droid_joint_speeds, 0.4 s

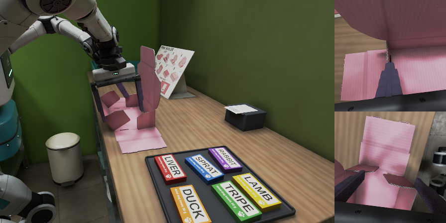R joints 137 30 -129 109 -63 64 159, 458 -142 78, 18 2 -98, -98 13 -17, 128. L joints 121 26 -117 104 -95 61 71, 557 87 68, 50 -6 -87, -13 -99 0, 0. Torso joints 266. Base. Camera 224 -789 358, 51 78 -37, 85 -53 5

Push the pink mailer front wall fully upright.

[-0.20, -0.05, -0.01, -0.23, 0.04, 0.02, -0.17, 0.00, -0.01, 0.00, 0.00, -0.02, 0.01, 0.00, -0.01, 1.00, 0.000, 0.000, 0.000, 0.000]
